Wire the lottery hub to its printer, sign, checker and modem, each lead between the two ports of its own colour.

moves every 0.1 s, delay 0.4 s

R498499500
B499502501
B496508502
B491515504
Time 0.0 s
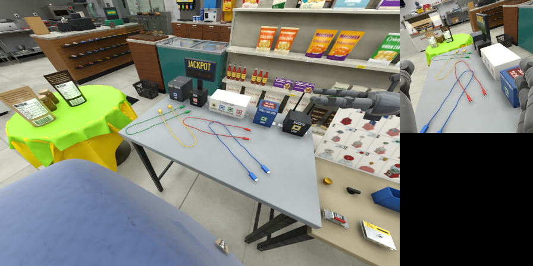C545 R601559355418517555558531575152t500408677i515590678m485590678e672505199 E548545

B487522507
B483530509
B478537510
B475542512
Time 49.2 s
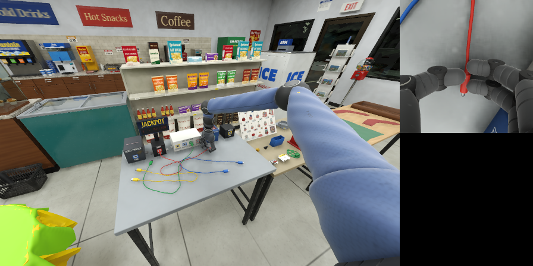C533 R512666446500600500434500575001t500487658i515510659m485511660e590539380 E486533

R495474488500476502500t500523483i500480488m500479487e504481495
R493478484500476503500t500524482i500480487m500478486e506485495
R492487480500476503500i500480487e507492496
R491495478500476502500e505495497
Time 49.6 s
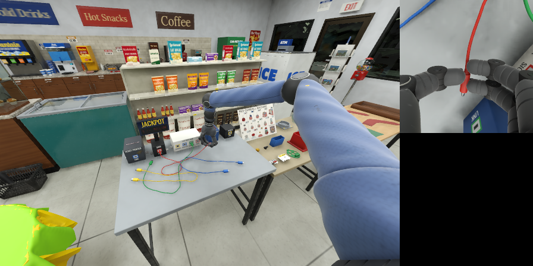C533 R512655446497600501418497557001t500487658i515510660m485511660e593533378 E486533

R489502481500476502500e499499500
R486508487500476503500e496503502
R486514498500476503500e488507506
R488517511500476502500e481509508
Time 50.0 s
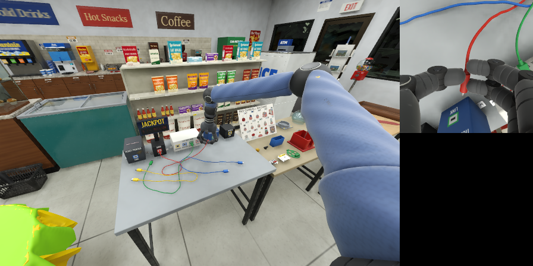C533 R510647440493600500403494524001t500487658i515509660m485511660e596526376 E486533

R489517518501477502500e477510509
R490516521501480503500e476510509
R491511521501484502500e477509508
R492507519501489501500e478509507
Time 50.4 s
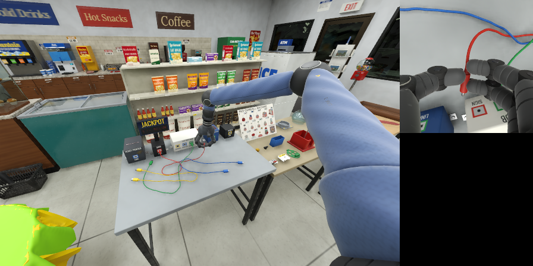C533 R504650435490600497401490487000t500487658i515509660m485511660e595525376 E486533

R492503515501494501500
R494500511t500522484i500482488m500480488
R497499505t500519487i500484491m500483490
Rt500518488i500485491m500484491
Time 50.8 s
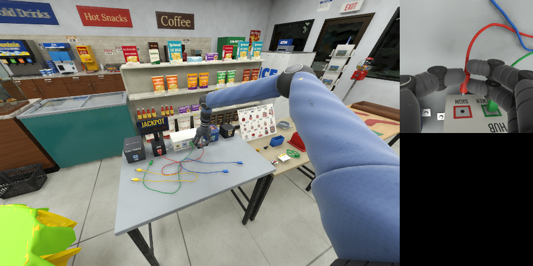C533 R500658444489599494410487458000t500487658i515509660m485511660e585528379 E486533

hold
hold
R498498502500500498500
R496498505499500496500
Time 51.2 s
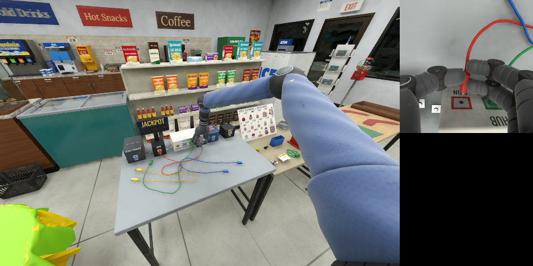C533 R498659449488599494413487453001t500487658i515509660m485511660e580529381 E486533

R495498505t500519487i500484490m500483490
R497498503500501498500t500518488i500485491m500484491
R499498503
R498498504e493510503
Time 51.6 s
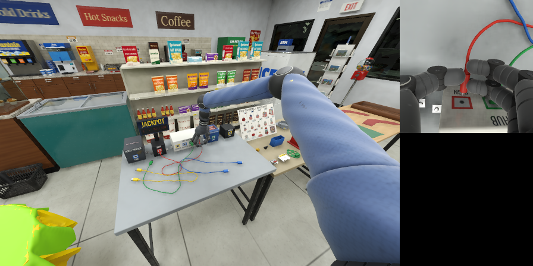C533 R498659450489599494412487453001t500487658i515509660m485511660e578529381 E486533

R497498504e493514504
R497498504t500519487i500484490m500483490e495512503
R496498506t500522485i500482489m500481488e491509503
R496498507t500524482i500480487m500479486
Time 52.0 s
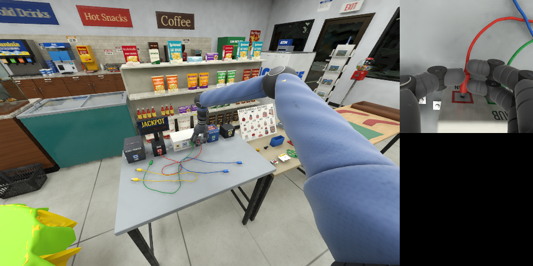C533 R497658452492599494412490454001t500487658i515509660m485511660e573530382 E486533

R496497508t500525482m500477486
R496497508t500525481i500479486
hold
hold
